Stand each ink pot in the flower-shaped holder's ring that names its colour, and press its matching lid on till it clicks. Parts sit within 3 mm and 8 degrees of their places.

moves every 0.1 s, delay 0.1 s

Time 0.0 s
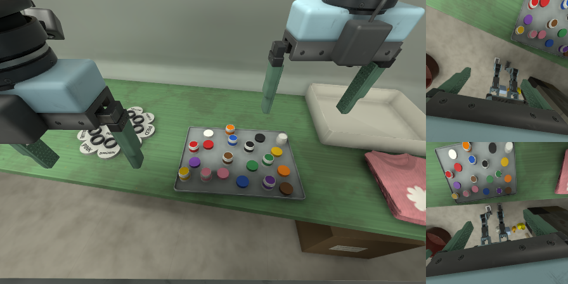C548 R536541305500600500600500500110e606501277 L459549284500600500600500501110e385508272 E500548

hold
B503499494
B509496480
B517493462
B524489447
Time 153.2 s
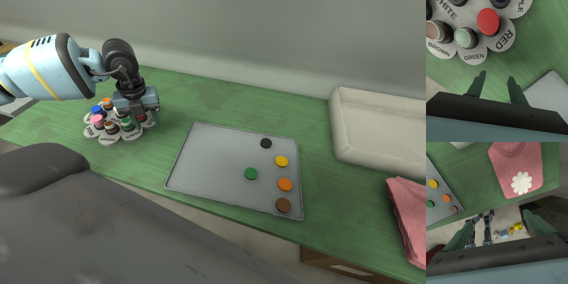C552 R600560264500600500591500458110e634521197 L449602344499600500597501525048e381544307 E525552

L550503478
L550503477e534504523
L549503477e537503522
L549503478e541503521
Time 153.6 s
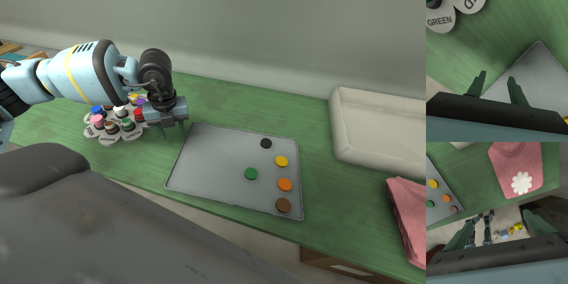C552 R600560264500600500591500458110e634521197 L471604335499600500597501525048e395547317 E525552

L550503478
L549503478
L550503477
L550503477
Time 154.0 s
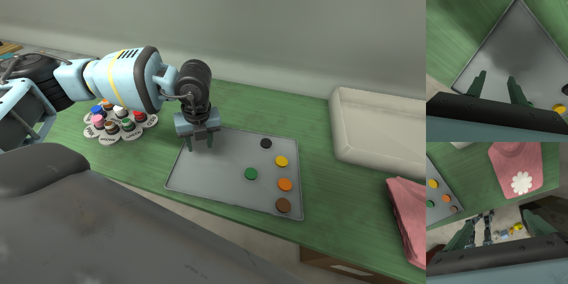C552 R600560264500600500591500458110e634521197 L489605327499600500597501525048e413549325 E525552

L549502478
L549503478
L545504480e548501501
L541505482
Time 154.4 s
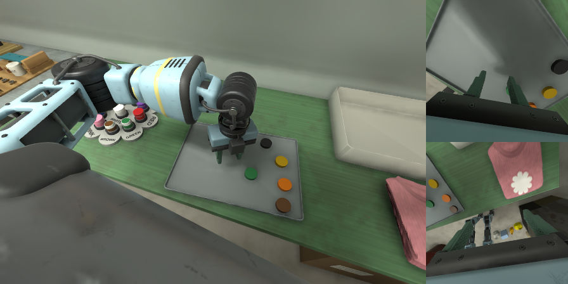C552 R600560264500600500591500458110e634521197 L513606316499600500597501525048e435551329 E525552

L532506486
L524509488
L515507493
L508504497
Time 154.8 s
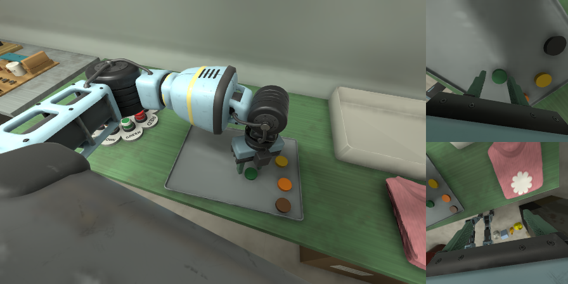C552 R600560264500600500591500458110e634521197 L526609311499600500597501525048e451552328 E525552

L503502499
hold
hold
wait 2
L500503500
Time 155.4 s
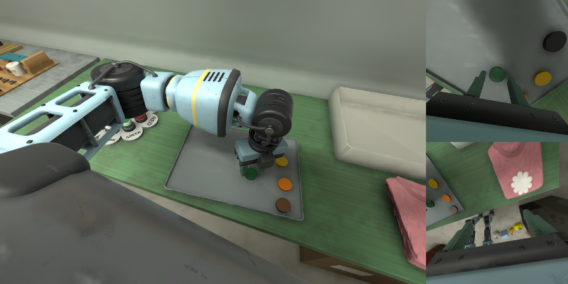C552 R600560264500600500591500458110e634521197 L527610310499600500597500525048e453553327 E525552

L500507500
L500510499
L500510499
L500508500
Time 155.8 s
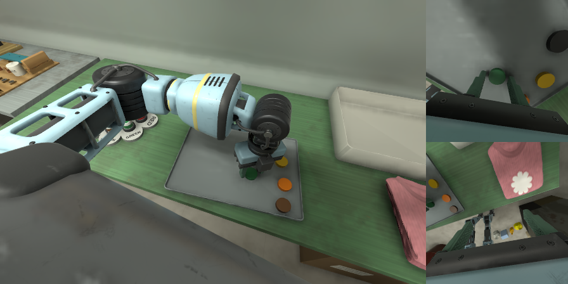C552 R600560264500600500591500458110e634521197 L527613310499600500597501525048e453554327 E525552

hold
L500502500
L500501500500500500483
hold
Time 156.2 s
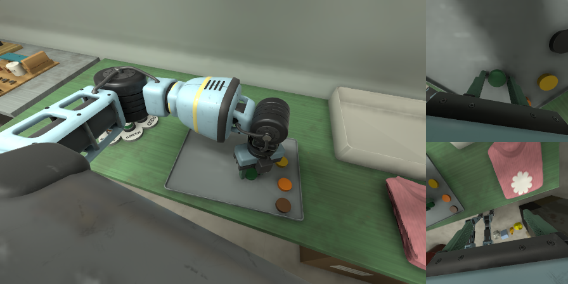C552 R600560264500600500591500458110e634521197 L527615310499600500597500525048e453556327 E525552

hold
hold
L500499500
L500494500500500500493
L498489501
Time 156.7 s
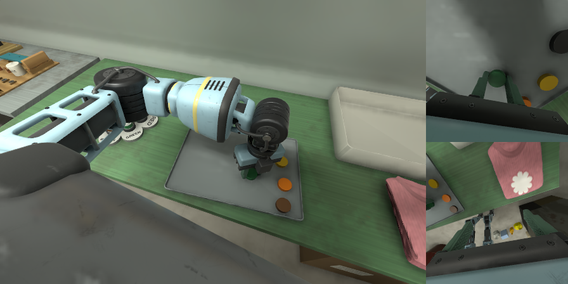C552 R600560264500600500591500458110e634521197 L527614310499600500597501525036e453556327 E525552

L492484504500499500504
L483482508500497500500
L471486513500493500500
L460492518500488500500
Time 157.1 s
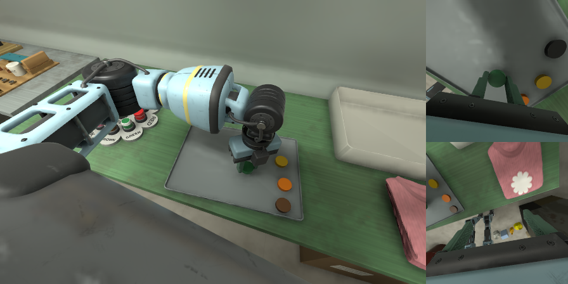C552 R600560264500600500591500458110e634521197 L522608312500600500596500528036e449553328 E525552

L453495521500484500500
L451496522499481501500
L451496522499480501500
L450496522500480500500
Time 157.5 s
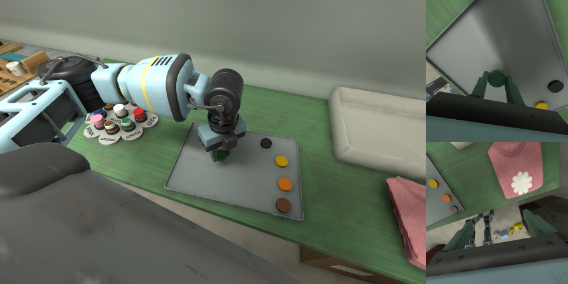C552 R600560264500600500591500458110e634521197 L503605321499600500586501551036e429551329 E525552

L450496522500481500500e450492488
L450496522500481501500
L451496522500481501500
L451496522500480500500
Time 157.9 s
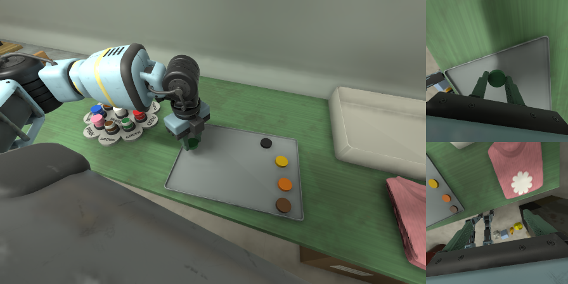C552 R600560264500600500591500458110e634521197 L481603330499600500568501573036e407548323 E525552

L450496522500480500500
L450495522500481500500
L450495523500481501500
L451496522500481501500
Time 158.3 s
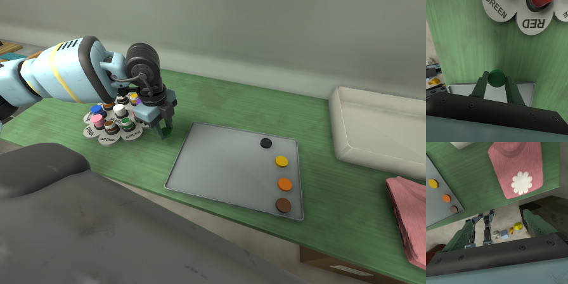C552 R600560264500600500591500458110e634521197 L459602339500600499544501590036e390547314 E525552

L450496522500480501500e473491477
L451496522500480500500
L454496521501480500500
L459499518501481501500
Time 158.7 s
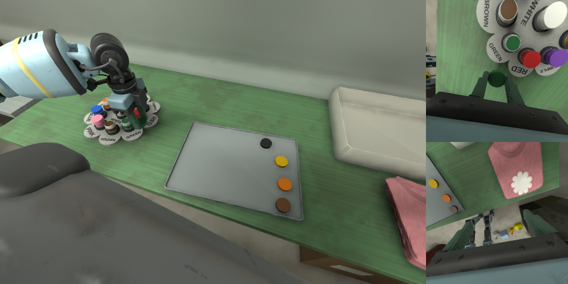C552 R600560264500600500591500458110e634521197 L438600349499600499516501599036e378544304 E525552

L467502515500484501500
L475505511500487500500
L485505507500491500500
L492503504500495500500
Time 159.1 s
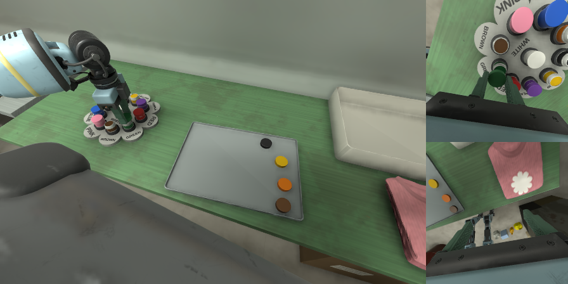C552 R600560264500600500591500458110e634521197 L425601354499600499493501600036e374543299 E525552

L497501502500498500500
hold
hold
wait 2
L500503500
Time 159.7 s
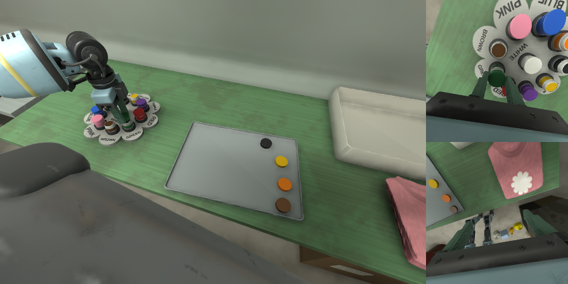C552 R600560264500600500591500458110e634521197 L424602355499600499490501600036e373544298 E525552

L500505500
L500508500
L500509500
L500510500
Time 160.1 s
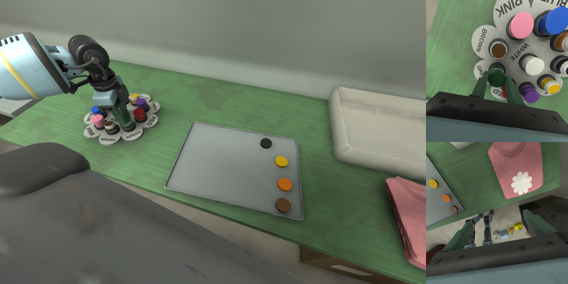C552 R600560264500600500591500458110e634521197 L424604355499600499490501600036e373544298 E525552

L500511500501500500500
L500511500
L500514500
L500517500
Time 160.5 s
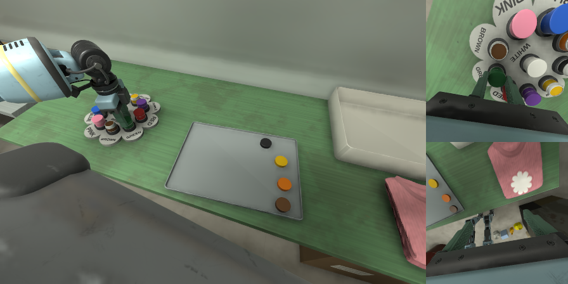C552 R600560265500600500591500458110e634521198 L424606356499600501490499600036e373545299 E525552

L500519500
hold
hold
L500514500
L500507500
